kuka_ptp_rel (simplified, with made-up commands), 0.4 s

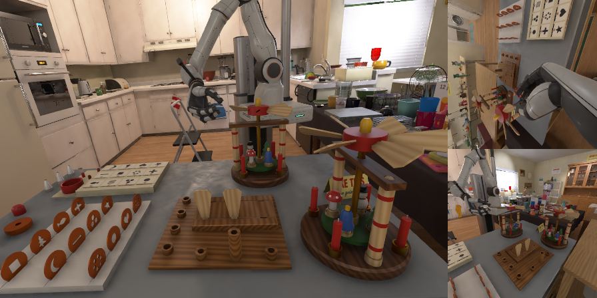R joints 87 13 133 47 78 -32, 342 -330 234, 84 53 -7, 29 -56 -78, 20, tips 21 46 176, 34 87 178, 9 87 178, -14 57 94, -31 56 84. Torso joints 540. Base. Camera 1154 -481 371, -92 19 -35, 23 97 -8

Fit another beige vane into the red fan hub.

PTP_REL {A1 -11.61, A2 -0.55, A3 -10.45, A4 0.27, A5 -5.58, A6 2.70}
GRIP(19.5)
